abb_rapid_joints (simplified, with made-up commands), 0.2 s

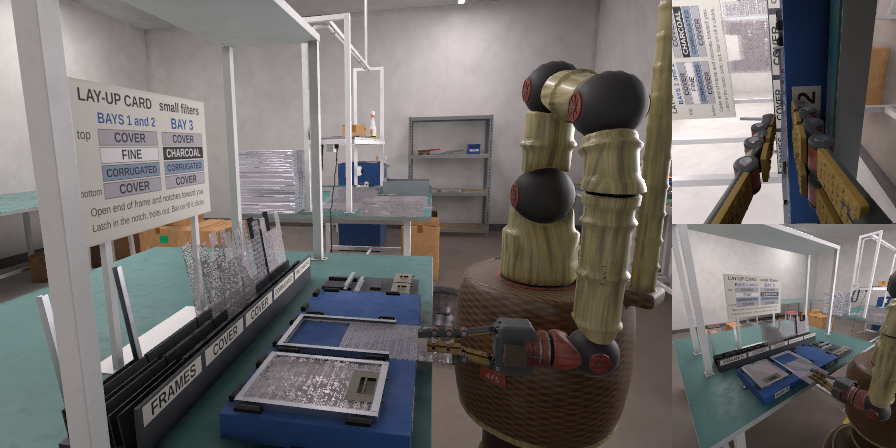R joints -47 5 88 90 -82 89 93, 383 -26 793, 62 -78 -1, -1 0 -100, 16. Torso joints 109. Base. Camera 1003 461 1152, -63 -76 -17, -77 64 -2
MoveAbsJ [-46.5,4.6,88.0,90.4,-82.1,89.2,93.1], v10, fine, tool0;
g_MoveTo 16.0;
Set_torso [109.1];
Set_base [0.0,0.0,0.0];

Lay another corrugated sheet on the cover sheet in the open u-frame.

MoveAbsJ [-47.5,4.7,88.0,90.3,-81.1,89.1,93.0], v20, fine, tool0;
Set_base [0.0,-0.1,0.0];
